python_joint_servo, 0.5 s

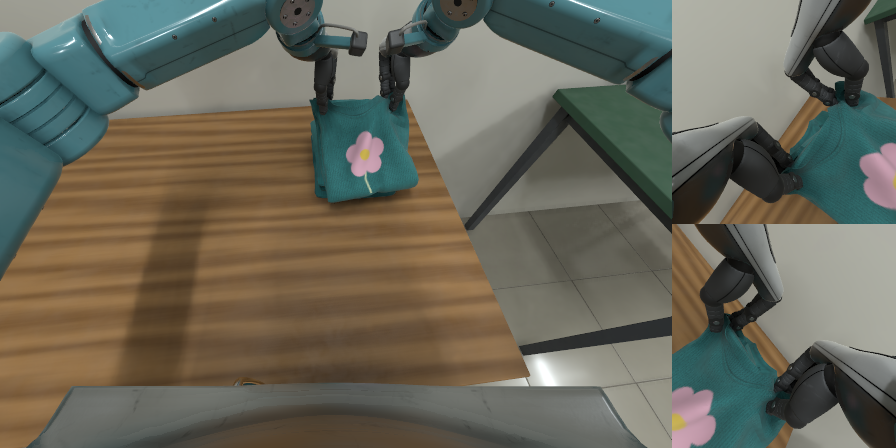R joints 104 30 -85 87 68 -68 42, 635 -102 180, 0 0 -100, 95 32 0, 5, tips 15 27 124, 21 46 124, 5 46 125. L joints 100 15 -78 81 57 -79 54, 627 21 179, 0 0 -100, -98 19 0, 2, tips 17 -28 124, 21 -44 124, 4 -44 124. Torso joints 227. Base. Head 0 58. Camera 171 0 465, 53 0 -85, 0 -100 0
right.servo_j([1.820, 0.517, -1.476, 1.510, 1.189, -1.194, 0.729])
right.gripper.move(0.005)
right.move_thumb(0.015, 0.027, 0.124)
right.move_index(0.021, 0.046, 0.124)
right.move_middle(0.005, 0.046, 0.125)
left.servo_j([1.746, 0.268, -1.365, 1.421, 0.997, -1.384, 0.949])
left.gripper.move(0.002)
left.move_thumb(0.017, -0.028, 0.124)
left.move_index(0.021, -0.044, 0.124)
left.move_middle(0.004, -0.044, 0.124)
torso.move(0.227)
base.move(0.000, 0.000, 0.000)
head.move(0.001, 1.014)

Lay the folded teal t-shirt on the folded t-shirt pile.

right.servo_j([1.809, 0.505, -1.478, 1.480, 1.182, -1.178, 0.712])
right.gripper.move(0.000)
right.move_thumb(0.019, 0.061, 0.110)
right.move_index(0.018, 0.026, 0.113)
right.move_middle(0.005, 0.035, 0.118)
left.servo_j([1.738, 0.261, -1.367, 1.391, 0.990, -1.364, 0.930])
left.gripper.move(0.000)
left.move_thumb(0.019, -0.062, 0.110)
left.move_index(0.018, -0.025, 0.113)
left.move_middle(0.005, -0.036, 0.119)
